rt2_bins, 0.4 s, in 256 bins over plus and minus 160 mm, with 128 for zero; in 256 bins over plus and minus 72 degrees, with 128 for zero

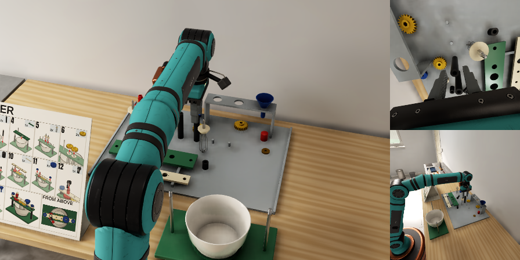R 836 88 964, 0 0 -100, -100 -10 0, 34. Base. Camera -219 -282 1801, 74 26 -62, 33 -94 0

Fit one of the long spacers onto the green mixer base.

0 128 128 119 128 128 129 177 128 128 128
